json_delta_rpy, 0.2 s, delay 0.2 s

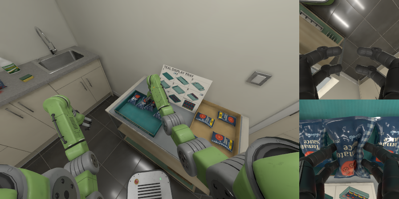R 627 -82 82, -1 0 -100, 64 77 -1, 47, tips 18 -29 148, 18 34 148, -18 32 147, -18 -23 148. L 436 395 134, 0 0 -100, 0 100 0, 24, tips 19 20 131, 18 -20 131, -18 -20 131, -18 19 130. Base. Camera 113 -5 756, 64 -6 -76, -9 -100 0

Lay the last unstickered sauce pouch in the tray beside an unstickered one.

{"right": {"grip": 0.25}}
